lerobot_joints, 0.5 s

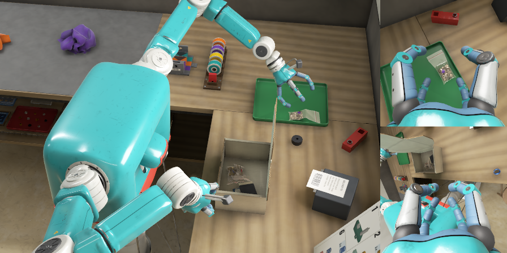R joints 114 96 -84 129 -45 62 9, 336 -205 314, 13 57 -81, -67 -55 -49, 30, tips 0 -22 123, 22 0 123, 0 21 123, -22 0 123. L joints 62 103 -85 104 -63 15 -67, 499 503 99, 70 -24 -68, 22 -83 52, 87, tips 0 50 123, 50 0 123, 0 -50 123, -49 0 123. Torso joints 421. Base. Camera 570 -1098 1454, -21 69 -69, 96 27 -1
{"right_j1.pos": 114.4, "right_j2.pos": 96.2, "right_j3.pos": -83.9, "right_j4.pos": 128.8, "right_j5.pos": -44.6, "right_j6.pos": 61.7, "right_j7.pos": 8.6, "right_grip.pos": 23, "right_thumb_x.pos": 0.0, "right_thumb_y.pos": -21.8, "right_thumb_z.pos": 123.2, "right_index_x.pos": 21.6, "right_index_y.pos": 0.0, "right_index_z.pos": 123.2, "right_middle_x.pos": 0.0, "right_middle_y.pos": 21.2, "right_middle_z.pos": 123.2, "right_ring_x.pos": -21.6, "right_ring_y.pos": 0.0, "right_ring_z.pos": 123.2, "left_j1.pos": 62.0, "left_j2.pos": 102.9, "left_j3.pos": -85.3, "left_j4.pos": 104.2, "left_j5.pos": -62.5, "left_j6.pos": 14.8, "left_j7.pos": -66.8, "left_grip.pos": 69, "left_thumb_x.pos": 0.0, "left_thumb_y.pos": 49.9, "left_thumb_z.pos": 123.1, "left_index_x.pos": 49.5, "left_index_y.pos": 0.0, "left_index_z.pos": 123.2, "left_middle_x.pos": 0.0, "left_middle_y.pos": -50.2, "left_middle_z.pos": 123.1, "left_ring_x.pos": -49.5, "left_ring_y.pos": 0.0, "left_ring_z.pos": 123.1, "t1.pos": 421.1, "forward.pos": 0.0, "left.pos": 0.0, "turn_left.pos": 0.0}

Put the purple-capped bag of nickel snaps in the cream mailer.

{"right_j1.pos": 114.4, "right_j2.pos": 96.2, "right_j3.pos": -83.9, "right_j4.pos": 128.8, "right_j5.pos": -44.6, "right_j6.pos": 61.7, "right_j7.pos": 8.6, "right_grip.pos": 23, "right_thumb_x.pos": 0.0, "right_thumb_y.pos": -21.6, "right_thumb_z.pos": 123.5, "right_index_x.pos": 22.2, "right_index_y.pos": 0.0, "right_index_z.pos": 123.2, "right_middle_x.pos": 0.0, "right_middle_y.pos": 21.2, "right_middle_z.pos": 123.2, "right_ring_x.pos": -22.2, "right_ring_y.pos": 0.0, "right_ring_z.pos": 123.2, "left_j1.pos": 60.7, "left_j2.pos": 96.5, "left_j3.pos": -88.3, "left_j4.pos": 100.6, "left_j5.pos": -69.6, "left_j6.pos": 9.8, "left_j7.pos": -60.8, "left_grip.pos": 69, "left_thumb_x.pos": 0.0, "left_thumb_y.pos": 50.0, "left_thumb_z.pos": 122.8, "left_index_x.pos": 49.7, "left_index_y.pos": 0.0, "left_index_z.pos": 123.3, "left_middle_x.pos": 0.0, "left_middle_y.pos": -50.4, "left_middle_z.pos": 123.5, "left_ring_x.pos": -49.5, "left_ring_y.pos": 0.0, "left_ring_z.pos": 123.8, "t1.pos": 421.1, "forward.pos": 0.1, "left.pos": 0.0, "turn_left.pos": 0.0}
